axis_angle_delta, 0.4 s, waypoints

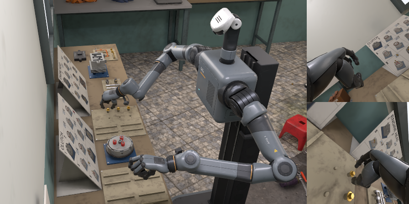R 537 -393 42, 5 -33 -94, 95 -28 16, 18, tips 16 22 124, 26 70 125, 6 43 75, -13 40 66. L 529 306 198, 64 -12 -75, -74 14 -66, 13, tips 17 -26 108, 26 -67 110, 6 -44 75, -13 -40 67. Base. Camera 731 1221 1154, -23 -80 -55, -97 25 4

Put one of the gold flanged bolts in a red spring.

right position: 0.0 0.0 -0.9; rotation: 0.24 -0.85 0.48 0.1; gripper: 1.7; thumb: 0.0 0.0 0.0; index: 0.0 0.0 0.0; middle: 0.0 0.0 0.0; ring: 0.0 0.0 0.0
left position: 0.0 0.0 0.0; thumb: 0.0 0.0 0.0; index: 0.0 0.0 0.0; middle: 0.0 0.0 0.0; ring: 0.0 0.0 -0.1
base: 0.0 0.0 0.0
